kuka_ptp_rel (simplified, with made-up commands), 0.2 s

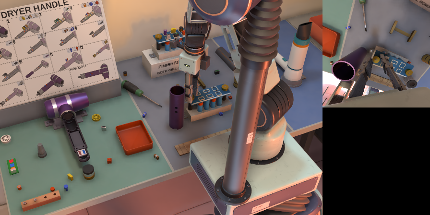R joints -26 27 -28 129 26 30 -61, 397 10 99, 0 1 -100, 62 -78 0, 30. Torso joints 346. Base. Camera -633 562 1125, 67 -29 -68, -39 -92 0

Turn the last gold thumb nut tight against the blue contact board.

PTP_REL {A1 0.02, A2 -0.02, A3 0.03, A4 0.01, A5 -0.04, A6 -0.01, A7 -0.08}
GRIP(0.0)
